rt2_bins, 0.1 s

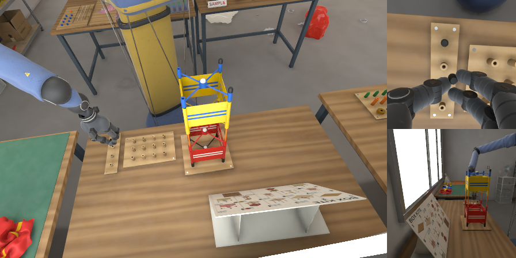R 465 -500 90, -1 6 -100, 42 91 5, 0, tips 0 -12 176, 15 16 179, -15 5 176. Base. Camera 1149 -404 869, -54 27 -80, 53 85 -7

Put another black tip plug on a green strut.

0 137 136 143 128 128 128 255 128 128 128 128 128 128 128 128 128 128 128 128
